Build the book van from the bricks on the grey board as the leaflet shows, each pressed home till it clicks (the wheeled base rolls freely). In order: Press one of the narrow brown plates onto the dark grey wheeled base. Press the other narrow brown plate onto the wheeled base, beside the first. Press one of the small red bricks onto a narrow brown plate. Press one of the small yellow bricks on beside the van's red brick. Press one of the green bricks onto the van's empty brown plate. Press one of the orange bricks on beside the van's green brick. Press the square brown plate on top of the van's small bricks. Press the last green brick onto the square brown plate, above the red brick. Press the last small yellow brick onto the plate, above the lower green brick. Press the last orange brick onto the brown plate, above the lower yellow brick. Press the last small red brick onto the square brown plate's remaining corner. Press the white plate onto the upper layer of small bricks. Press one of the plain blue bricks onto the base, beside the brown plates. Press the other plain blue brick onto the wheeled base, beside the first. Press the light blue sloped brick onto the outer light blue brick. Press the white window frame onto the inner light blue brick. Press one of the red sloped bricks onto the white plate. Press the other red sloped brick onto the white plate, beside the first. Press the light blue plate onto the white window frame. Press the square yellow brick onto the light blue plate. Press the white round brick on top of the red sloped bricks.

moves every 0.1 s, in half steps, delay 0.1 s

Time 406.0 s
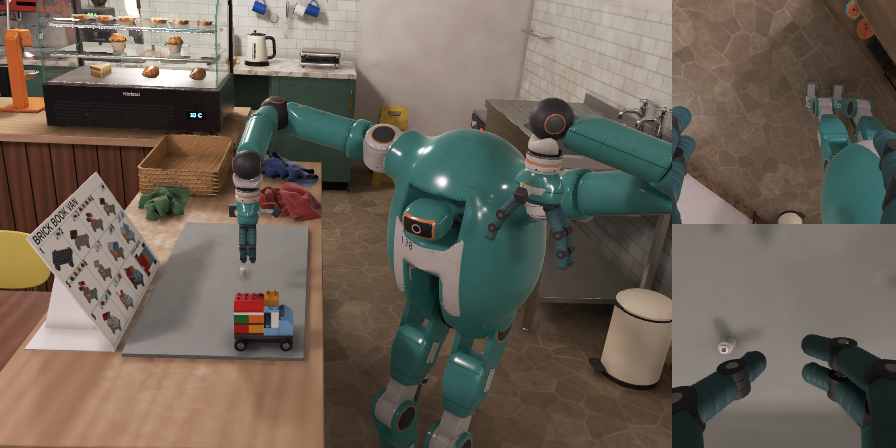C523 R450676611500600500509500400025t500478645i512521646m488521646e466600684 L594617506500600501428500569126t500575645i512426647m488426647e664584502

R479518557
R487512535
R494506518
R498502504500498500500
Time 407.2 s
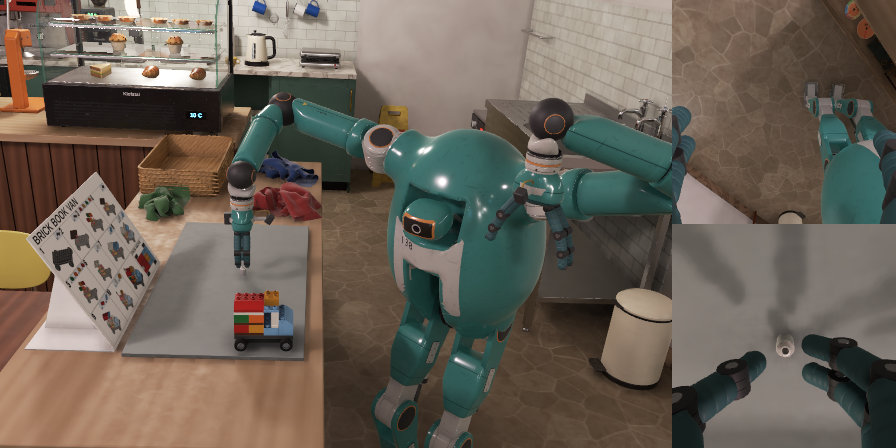C523 R446689622500600500510500400025t500478645i512521646m488521646e467602687 L594617506500600501428500569126t500575645i512426647m488426647e664584502

R500516500
R500508500500502500500
hold
hold
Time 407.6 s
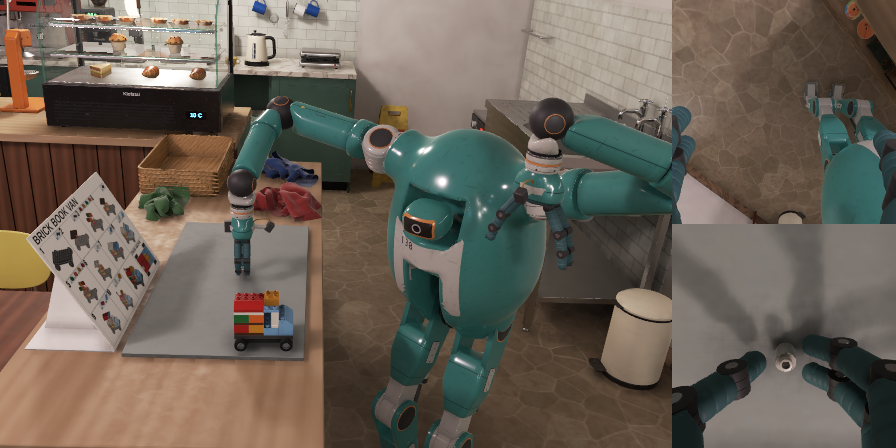C523 R446692622500600500509500400025t500478645i512521646m488521646e467603687 L594617506500600501428500569126t500575645i512426647m488426647e664584502

hold
Rt500504500i500496500m500495500
hold
Rt500504500i500495500m500495500
Rt500504500i500495500m500495500
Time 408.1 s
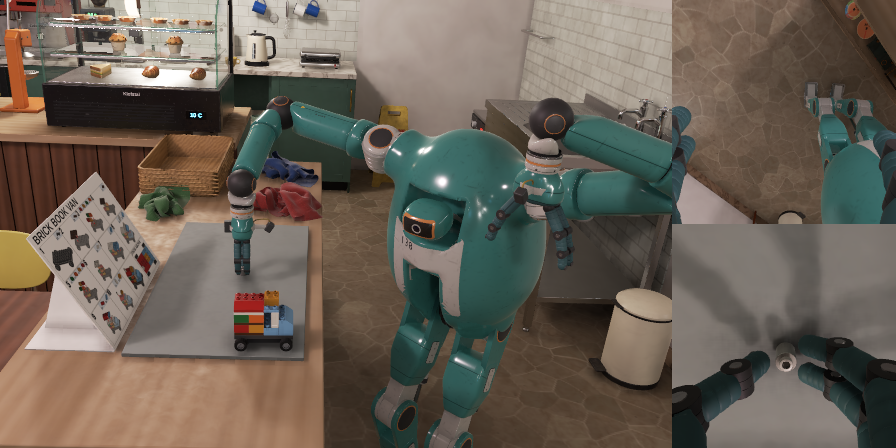C523 R446692622500600500509500400019t500482645i512518646m488517646e467603687 L594617506500600501428500569126t500575645i512426647m488426647e664584502

Rt500504500i500495500m500495500
Rt500504500i500495500m500495500
Rt500504500i500495500m500495500
Rt500504500i500495500m500495500
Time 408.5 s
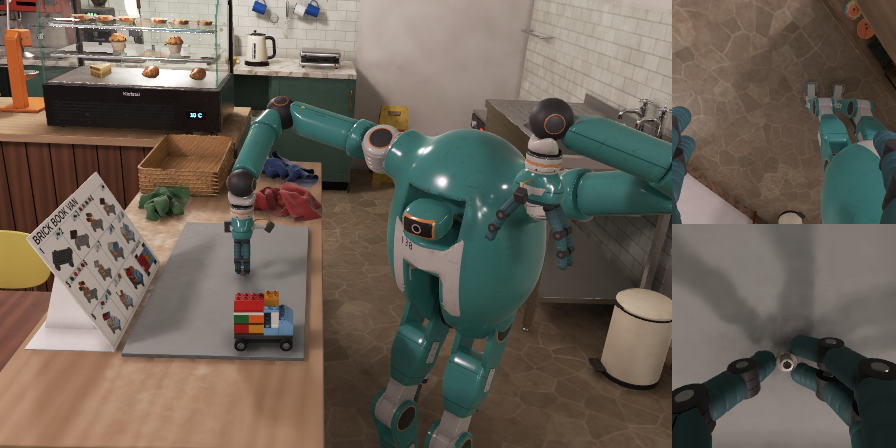C523 R446692622500600500509500400008t500486645i512512647m488512647e467603687 L594617506500600501428500569126t500575645i512426647m488426647e664584502

Rt500499500i500495500m500500499
Rt500503499i500498499m500498499
Rt500507497i500497498m500495498
hold
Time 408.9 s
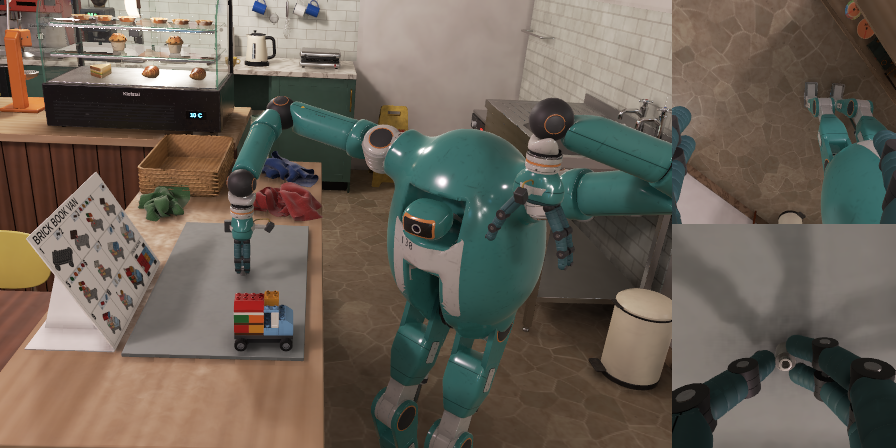C523 R446692622500600500509500400007t500486646i512510647m488511647e467603687 L594617506500600501428500569126t500575645i512426647m488426647e664584502

R502494499
R500484497i500496498
R500472484i500495498m500495498
R504462463t500506498e490492477
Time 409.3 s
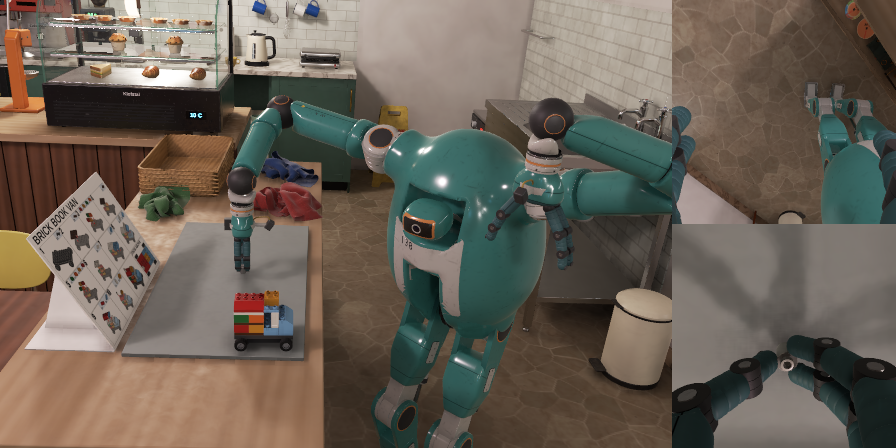C523 R446689620500600500509500400006t500487645i512510646m488510647e467602686 L594617506500600501428500569126t500575645i512426647m488426647e664584502

R507454438e482500464
R507450418e474510447
R509448404t500507497m500494498
R511450395
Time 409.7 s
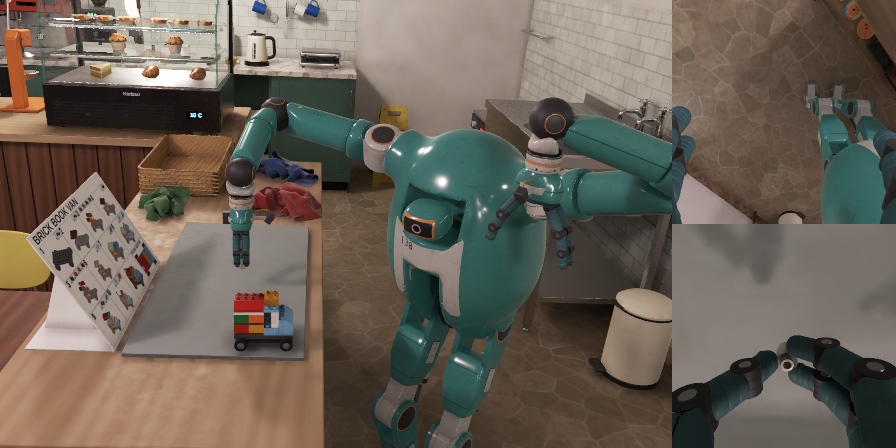C523 R448678603500600500509500400006t500487645i512510646m488510647e462604675 L594617506500600501428500569126t500575645i512426647m488426647e664584502

R510450390501502502500
R512454389i500495498
R512456389500502500500
R511458387t500507497
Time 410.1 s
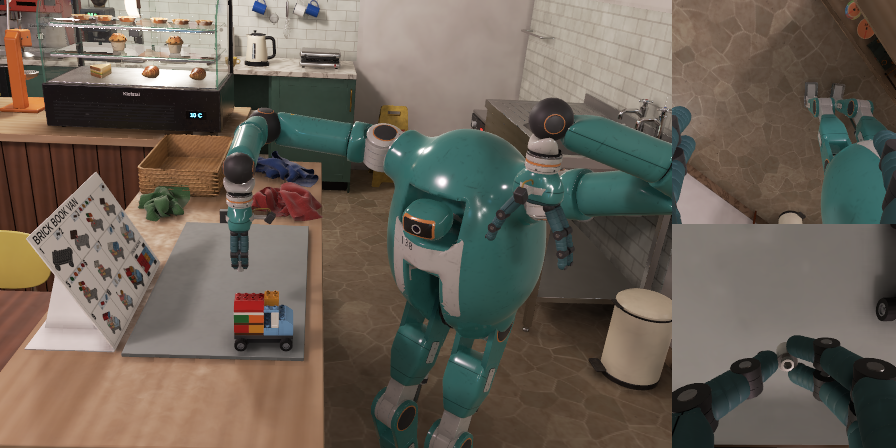C523 R451667579500600500507500400006t500488645i512510646m488510647e457606653 L594617506500600501428500569126t500575645i512426647m488426647e664584502

R511462385498502501500
R513468383i500494498m500493497e512492386
R512476392t500508497
R510486406
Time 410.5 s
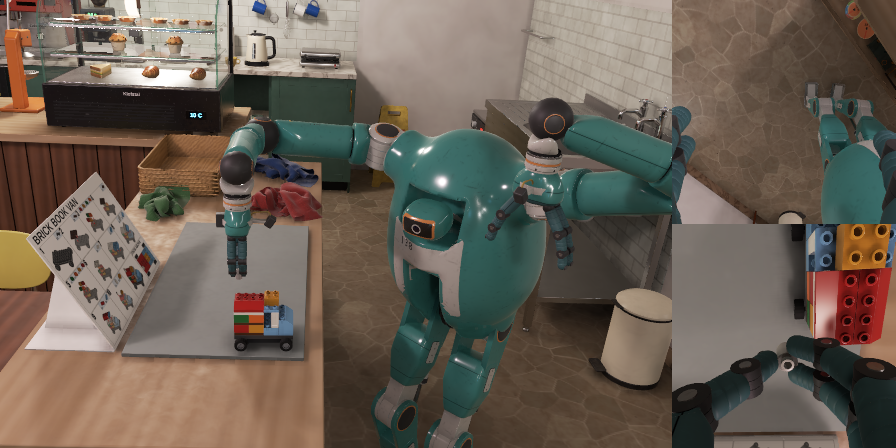C523 R454660554501600500506500400005t500488645i512510646m488510646e459606628 L594617505500600500428500569126t500575645i512426647m488426647e664584502

R507502428500502503500
R504514456
R500514480
R499508496
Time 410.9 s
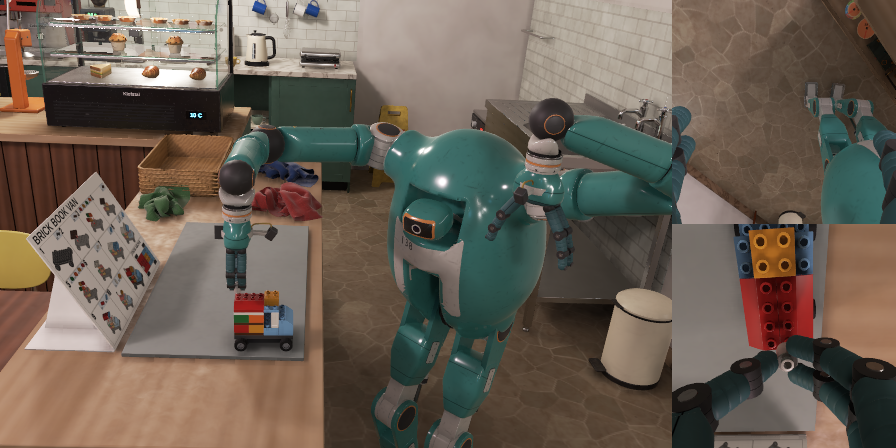C523 R455662543500600500505501400005t500488645i512510646m488510646e463607617 L594617505500600501428500569126t500575645i512426647m488426647e664584502

R500502500
hold
hold
R500506500496500498500
R503512500490500497500
